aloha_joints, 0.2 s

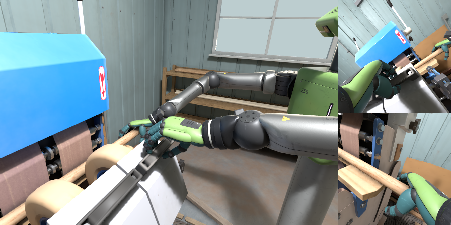R joints 83 41 -103 79 -150 33 -78, 749 -211 967, 37 33 -87, 92 -29 27, 73, tips 15 4 125, 21 94 126, 4 89 125, -12 88 121, -28 89 109. L joints -63 128 59 105 39 -17 68, 650 150 1157, 46 -28 -84, -71 44 -54, 21, tips 16 -29 124, 21 -65 125, 4 -66 125, -12 -66 122, -28 -61 109. Camera 693 572 1422, -13 -92 -37, -99 13 4
[-1.106, 2.242, 1.028, 1.837, 0.689, -0.297, 1.195, 0.22, 0.016, -0.029, 0.124, 0.021, -0.065, 0.125, 0.004, -0.066, 0.125, -0.012, -0.066, 0.122, -0.028, -0.061, 0.109, 1.457, 0.718, -1.802, 1.384, -2.621, 0.570, -1.363, 0.76, 0.015, 0.004, 0.125, 0.021, 0.094, 0.126, 0.004, 0.089, 0.125, -0.012, 0.088, 0.121, -0.028, 0.089, 0.109]

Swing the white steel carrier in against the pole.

[-1.108, 2.243, 1.028, 1.836, 0.690, -0.296, 1.196, 0.06, 0.018, -0.056, 0.113, 0.021, -0.048, 0.119, 0.004, -0.057, 0.122, -0.012, -0.062, 0.121, -0.027, -0.059, 0.109, 1.445, 0.718, -1.798, 1.380, -2.634, 0.564, -1.352, 0.75, 0.015, 0.004, 0.125, 0.021, 0.091, 0.126, 0.004, 0.089, 0.125, -0.012, 0.090, 0.121, -0.028, 0.092, 0.108]
